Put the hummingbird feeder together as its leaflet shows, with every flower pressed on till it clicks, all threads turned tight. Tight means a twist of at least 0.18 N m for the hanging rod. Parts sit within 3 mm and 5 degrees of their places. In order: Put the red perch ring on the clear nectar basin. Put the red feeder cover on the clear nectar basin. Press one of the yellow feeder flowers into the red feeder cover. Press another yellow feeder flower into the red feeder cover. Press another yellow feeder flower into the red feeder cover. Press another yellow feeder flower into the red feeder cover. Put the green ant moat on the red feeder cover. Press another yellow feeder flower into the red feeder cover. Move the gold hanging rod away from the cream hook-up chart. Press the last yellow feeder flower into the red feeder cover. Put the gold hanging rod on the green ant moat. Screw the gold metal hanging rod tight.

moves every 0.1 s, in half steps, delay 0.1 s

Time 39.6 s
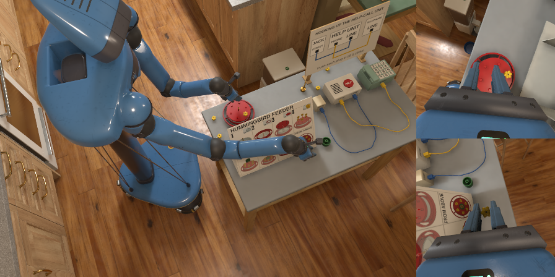C566 R591881397555582519533500406023e483861390 L506899483543587523548500412031e414889493

R432420508508478490500 L422518525499534503500
R422432510508472490500 L426520513499534503500
R414440513508470487500 L432522504499532503500
R410448521508470487500 L453522499500524500500
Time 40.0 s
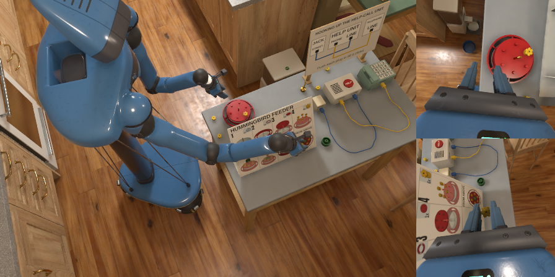C566 R575864398557575533549501413023e476868387 L490903488546588511523500403038e394892500

R410454531509472489500 L474518498500512500500
R410458543509474489500 L490512500
R414462552508478490500 L497504499499502503500
R421468565507482493500
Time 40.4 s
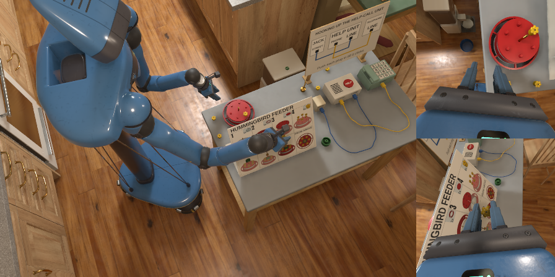C566 R555854406556567548565500424023e468874387 L484906487547588507515500401038e389892502

R425472574507486495500 L500500500500500500500
R428476579507488495500
R432478581507490495500
R433480583507492495500
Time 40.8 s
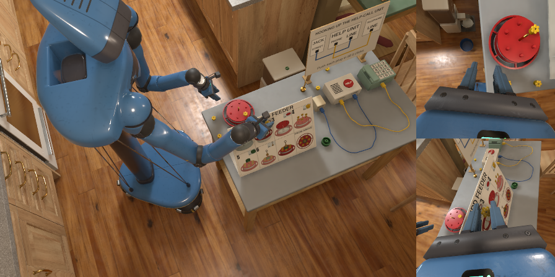C566 R536847424554562557573500431023e462879393 L484907487546588507514500401038e389892502

R435482584505492497500
R436492586503490498500
R436504586502490499500
R440520585498492501500
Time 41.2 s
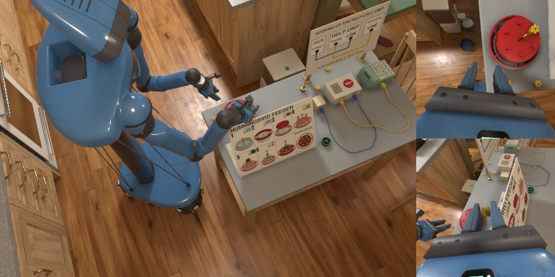C566 R522846443552560561577499436023e456882402 L484907487546588507514500401038e389892502

R445534582493492505500
R452550578491490508500
R458562576490490510500
R471566574485494510500
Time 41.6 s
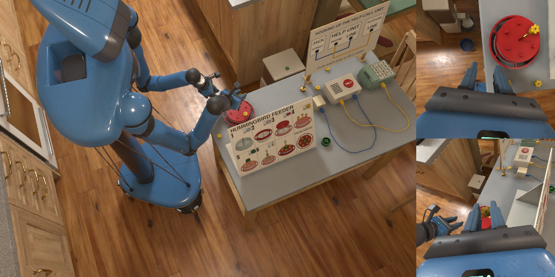C566 R512855459545565561580500440023e446886409 L484907487546588507514500401038e389892502

R486566568484496511500
R522558556481502515500
R555548540481508515500
R560544527484510511500
